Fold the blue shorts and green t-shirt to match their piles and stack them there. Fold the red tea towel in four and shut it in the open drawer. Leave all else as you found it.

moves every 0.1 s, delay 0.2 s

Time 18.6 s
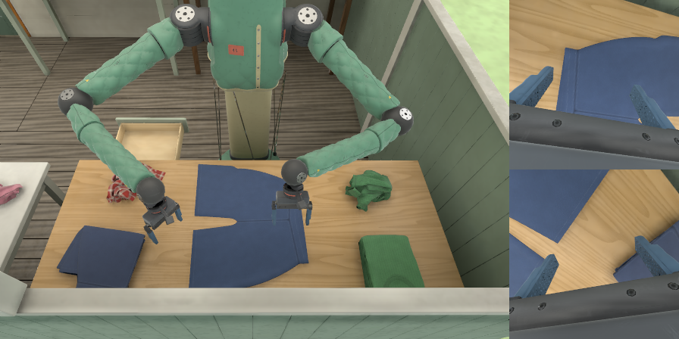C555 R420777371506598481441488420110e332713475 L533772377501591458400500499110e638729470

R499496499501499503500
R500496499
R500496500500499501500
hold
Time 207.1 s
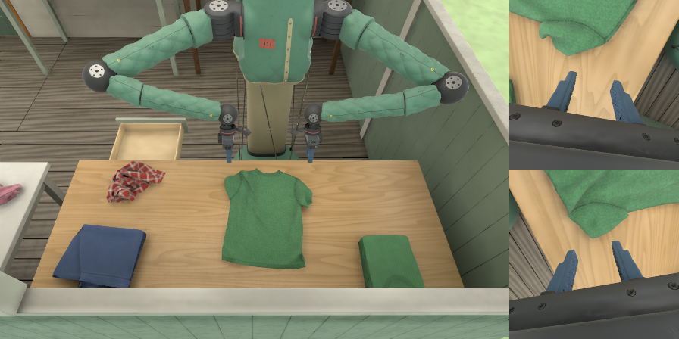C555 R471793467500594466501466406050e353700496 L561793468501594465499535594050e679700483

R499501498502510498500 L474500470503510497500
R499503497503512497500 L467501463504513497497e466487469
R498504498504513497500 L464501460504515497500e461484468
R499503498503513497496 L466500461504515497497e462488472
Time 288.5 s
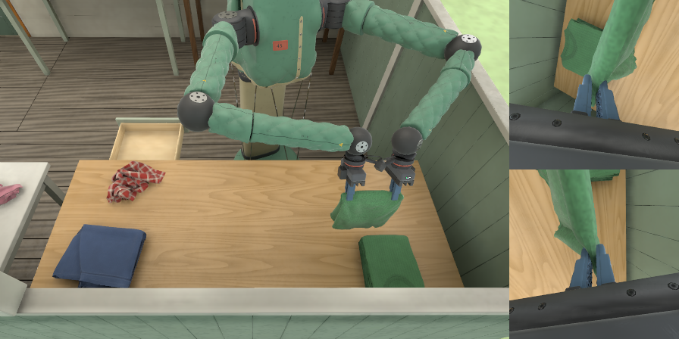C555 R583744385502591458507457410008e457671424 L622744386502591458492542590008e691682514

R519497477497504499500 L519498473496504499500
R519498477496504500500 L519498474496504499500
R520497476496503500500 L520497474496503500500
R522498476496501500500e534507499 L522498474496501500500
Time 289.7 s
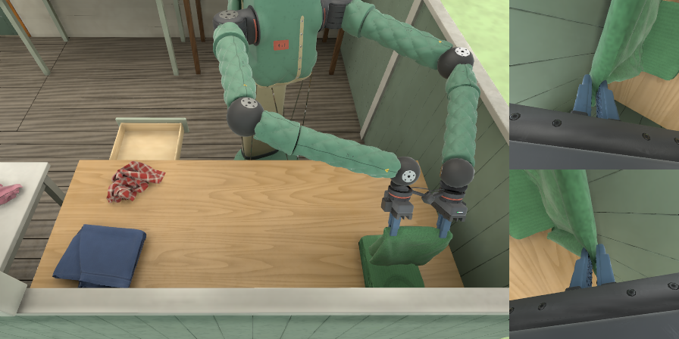C555 R613745352500583444501444417008e493677424 L652745351500583444499556583008e684689506

R501500469496500499500e526515504 L501500469496500500500
R498501469496500499500 L499501469497500500500
R498502474 L498502474497500499500
R498502481498500500500 L498501481
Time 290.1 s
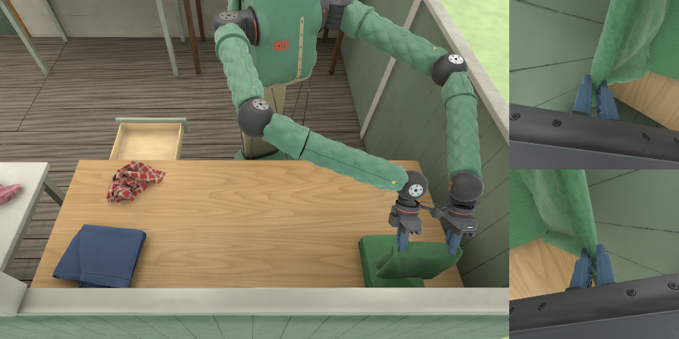C555 R615746339500580440500440420008e499679425 L654746337500580440499560580008e675692497

R498500491 L499499492
hold
R499497502 L499497502
hold
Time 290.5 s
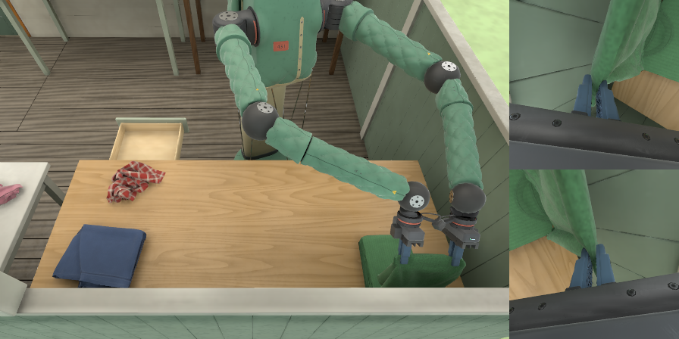C555 R615747333500579439501439421008e502681425 L654748332500579439500561579008e670693494

hold
hold
R498499500 L498498501
R498498500
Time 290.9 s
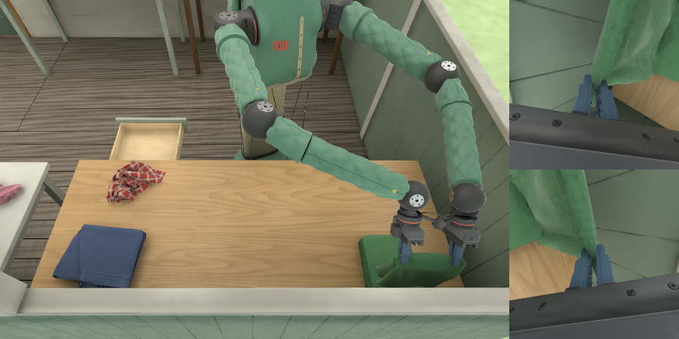C555 R615747333500579438500438421008e502681425 L654747332500579439499561579008e670693493

L499497502499500500500
hold
R498498501
hold
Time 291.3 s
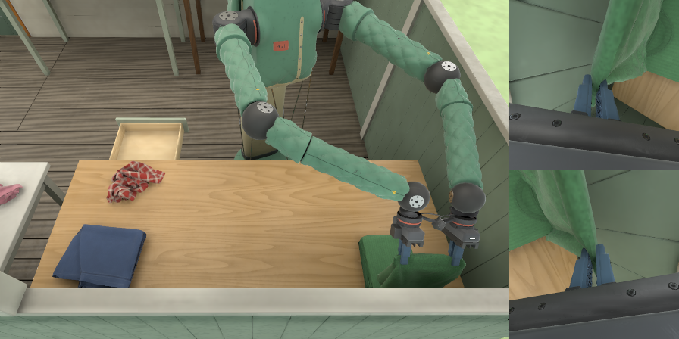C555 R615747333500579439500439421008e502681425 L654747332500579438499562579008e670694494

hold
hold
hold
hold
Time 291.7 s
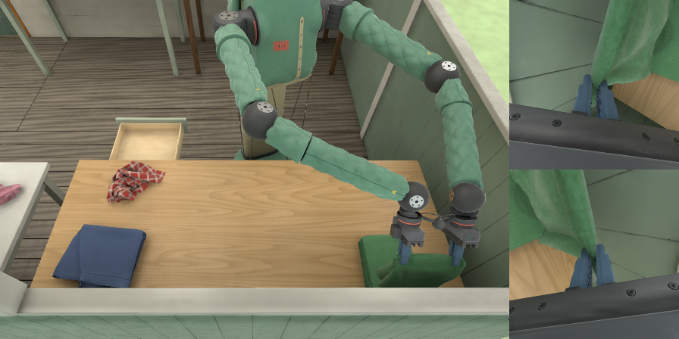C555 R614747333500579439500439421008e502681425 L654747332500579438499562579008e670694494

hold
hold
hold
hold
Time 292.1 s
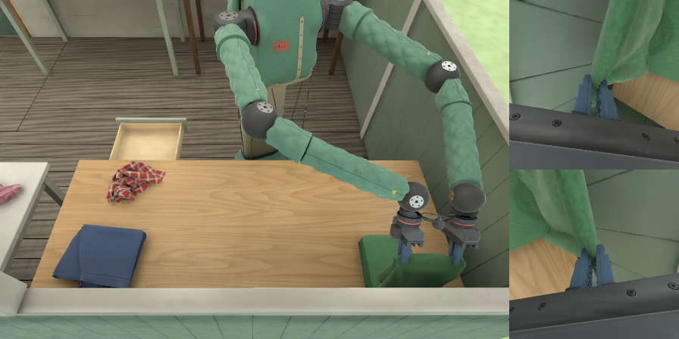C555 R615747333500579438500438421008e502681425 L654747332500579438499562579008e670694494

hold
hold
hold
hold
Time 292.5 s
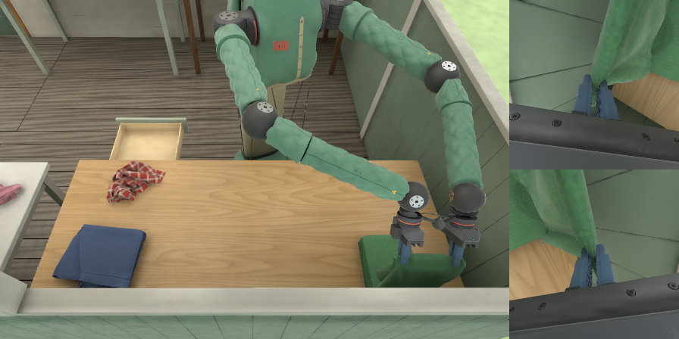C555 R614747333500579439500439421008e502681425 L654747332500579438499562579008e670694494

hold
hold
hold
hold
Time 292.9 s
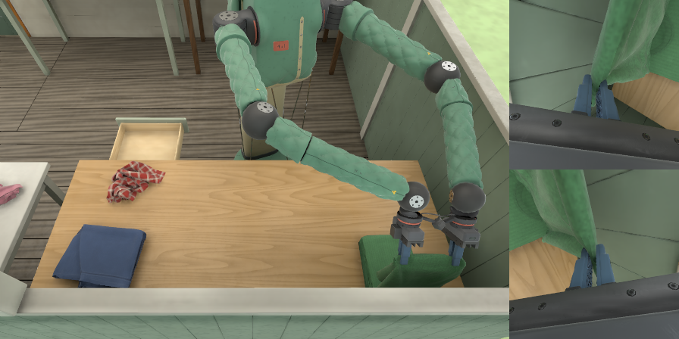C555 R615747333500579439500439421008e502681425 L654747332500579438499562579008e670694494

hold
hold
hold
hold
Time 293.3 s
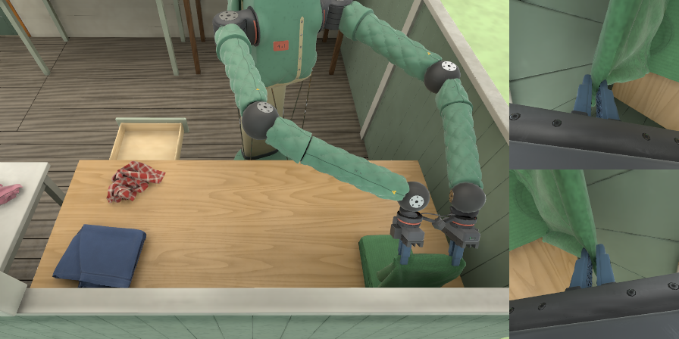C555 R615747333500579439500439421008e502681425 L654747332500579438499562579008e670694494

R500501496499500500500 L499500497
R501505491498500500500 L499504492498500500500
R501511489497500500500 L499511490497500500500
R500516490497500500500 L500515491497500499500
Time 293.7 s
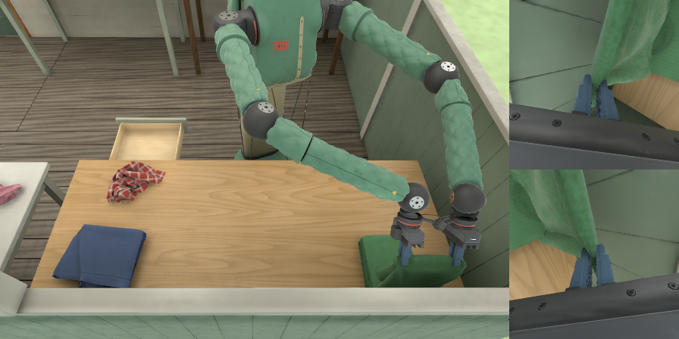C555 R615749331500578438500438422008e504682426 L654749330500578438499562578008e669695492

R500521495 L500519495
R498522500e519523505 L499522501
R498522505e516521505 L497521505499500500500
R499519508499500500500e515520504 L498518508e487517494
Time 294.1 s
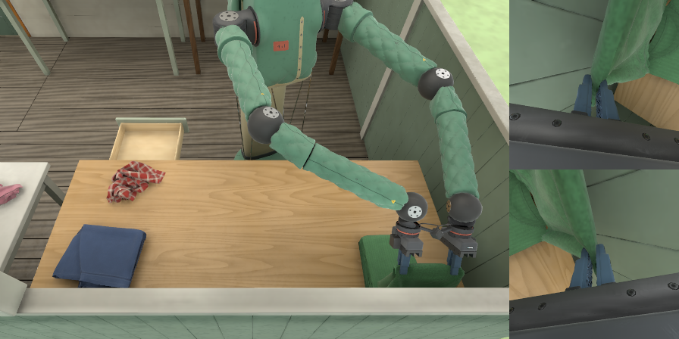C555 R616758328500577436501436423008e506688426 L655758327500577436500564577008e666700491

R499517515499500500500e512520503 L498517515499500500500
R499513520499500500500e506515503 L499513520498500500500
R498513523499500500500e504514502 L499512523
R498512523499500500500e505512502 L499511524499500500500
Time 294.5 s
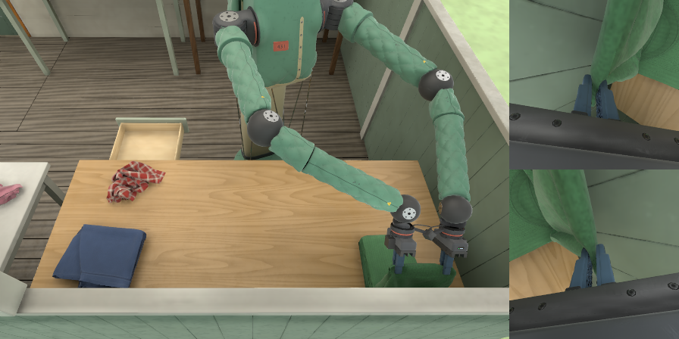C555 R616766333500576435501435424008e505690426 L655766333500576435499565576008e671703495

R498513523499500500500 L497512523499500500500
R499510522499500500500 L498510522
R499512523499500500500 L498511523
R499512522 L498511523499500500500
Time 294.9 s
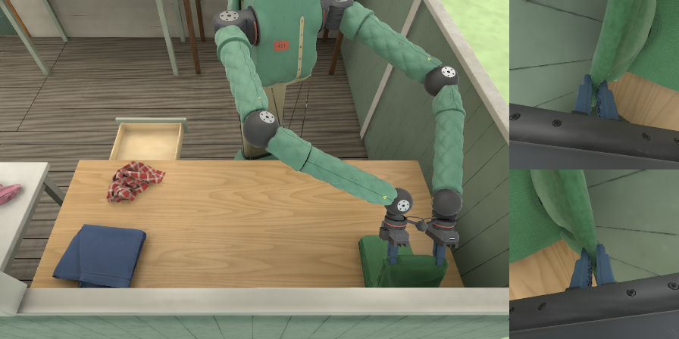C555 R615771343500575434501434425008e502691425 L655771342500575433499567575008e679705502

R498512522499500500500 L499512523
R498513522 L498513522498500500500
R498513521498500500500e508512502 L498512521e503511505
R498514520e509512502 L498513521499500500500e503509506
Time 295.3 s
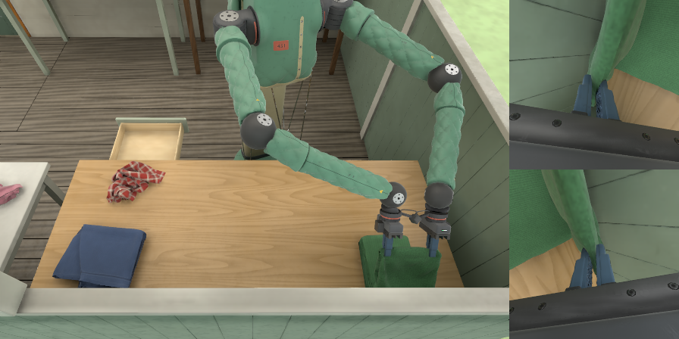C555 R616777352500574433501433426008e500693425 L654777351500574432499568574008e686708510

R499513520498500500500e508512503 L498514521498500500500
R498514519 L498515520
R499515520499500500500 L499516519498501500500
R499516519498500500500 L499515519
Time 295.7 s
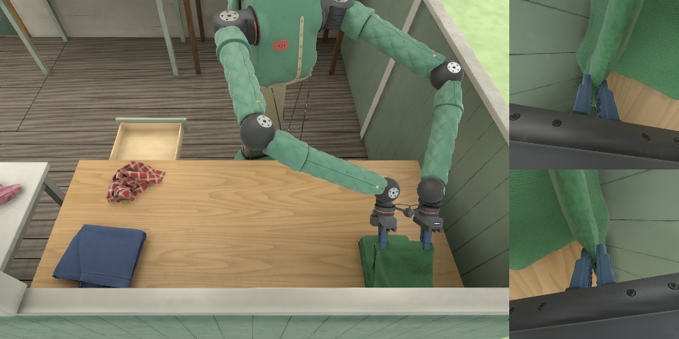C555 R615784360500572431501431428008e500695425 L654784360500572431499569572008e690710516

R499516519 L499516519498500500500
R498516519498500500500 L498516519
R498516518 L498517519498500500500
R499517518498500500500e512515504 L498517518
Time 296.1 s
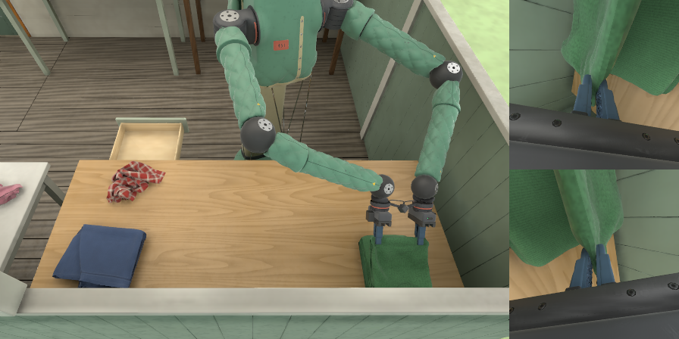C555 R615791368500571429501429429008e500699425 L654791367500570429499571570008e694715522

R499517517498500500500e513515504 L498517517498500500500
R499517517498500500500e511517504 L499517517
R499514513e510516504 L499513514498500500500
R499510510 L498509510
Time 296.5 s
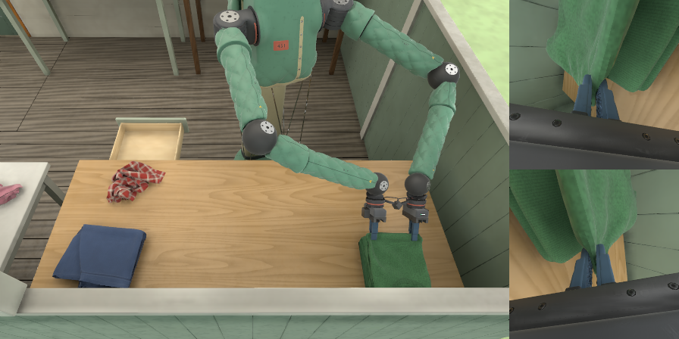C555 R615799375500569427501427431008e502703426 L654799374500569427499573569008e697721528

L498504505
R498500502
hold
L499498501
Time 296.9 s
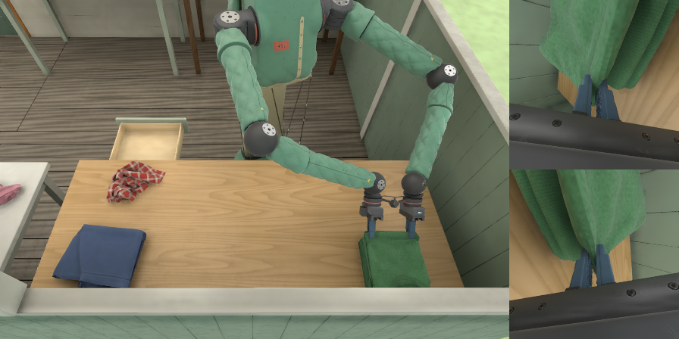C555 R615802377500568427501427432008e502705426 L654802377500568427499573568008e697724530

hold
hold
R499497502
hold
R499498501499500499500
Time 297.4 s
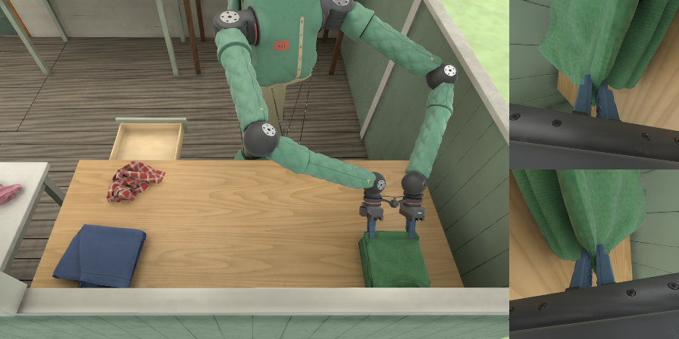C555 R615802377500568427501427432008e502705426 L654802377500568427499573568008e697724530

R499498501
hold
hold
hold
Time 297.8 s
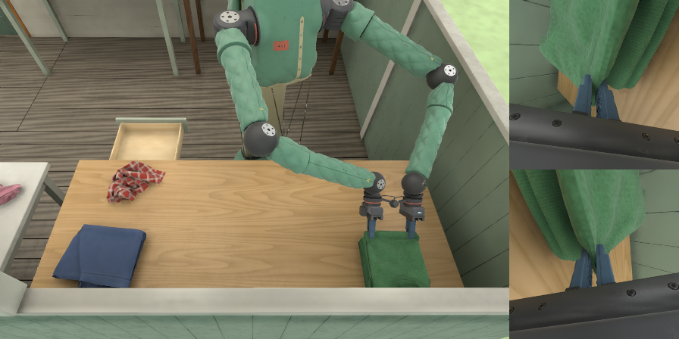C555 R615802377501568427501427432008e502705426 L654802377500568427499573568008e697724530

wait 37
R498501501 L498501502
R498503502 L497503503499500499500
R497505503499500500500 L497504503
R497504503 L498504503499500500500
R497504503499500500500 L498504503
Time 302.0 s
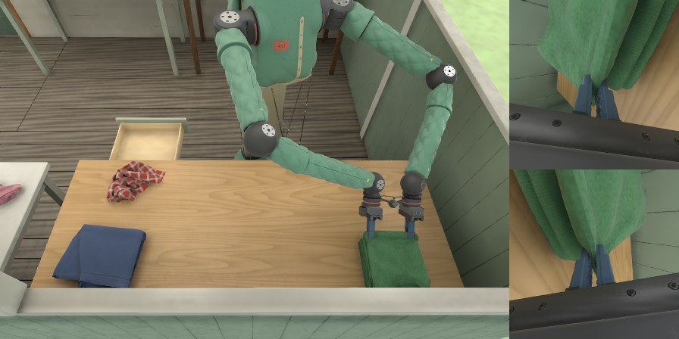C555 R615804378501568426501426432008e502706426 L654804377501568426500574568008e697725531

R498504502 L497504504499500500500
hold
L498500502
hold
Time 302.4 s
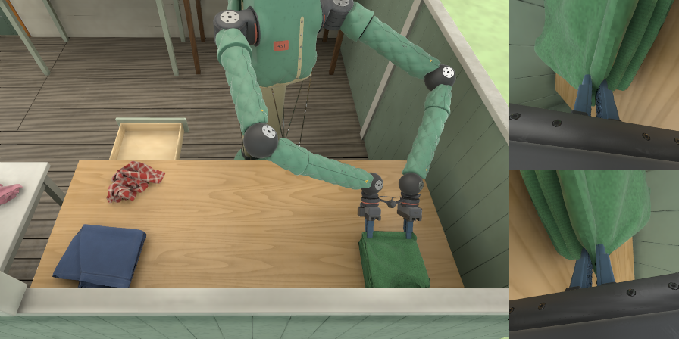C555 R615806378501567426501426433008e502708426 L653806378500567426499574567008e697727532

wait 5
L499499501500500500507
hold
R498498501500500500508 L498498501500500500510
R498498502 L498498502500500500507
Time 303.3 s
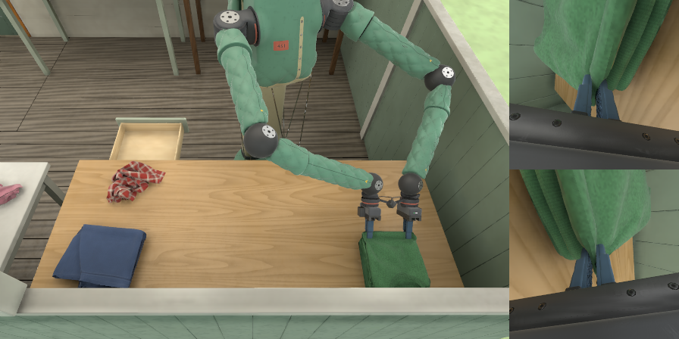C555 R615806378501567426501426433008e502708426 L654806378500567426499574567009e697727531

R499498502500500500515 L499498502500500500503
R499498503 L499498503e495498492
R499497504 L498497504500500499508
R499496508 L498496509
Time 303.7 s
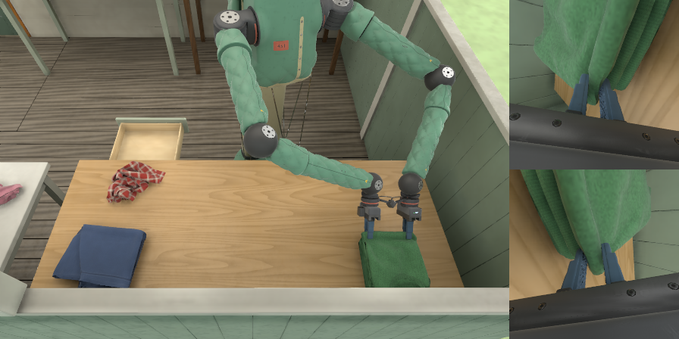C555 R615806379501567426501426433023e502707426 L654806378500567426499574567022e697726532

R499495513499500500503 L498495513500500500500
R499493516 L499493515
R499492516 L498493516
R498490514e505499501 L499490514
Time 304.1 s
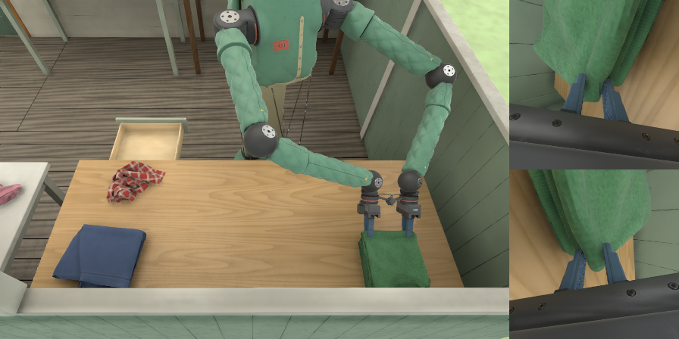C555 R615804382501566425501425434026e502707426 L653804382500567426499574567025e699726535

R497487510e503495500 L497486511
R495479508e500492499 L495478509
R493473507e495490498 L493474507
R493472505e498490499 L492472505
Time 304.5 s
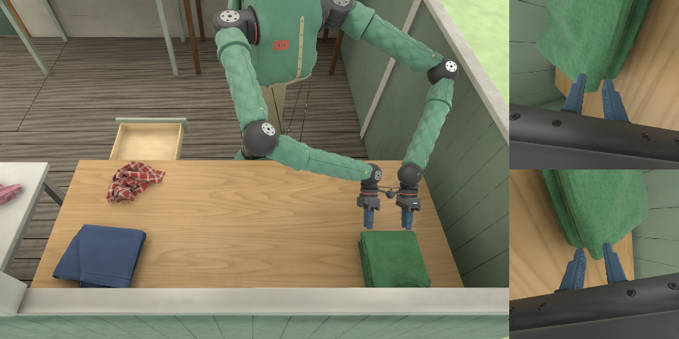C555 R614800388501566425501425434026e501703425 L653800388500567426499574567024e702723539

R494480504e499494499 L494479504
R497487502 L497487502
hold
hold
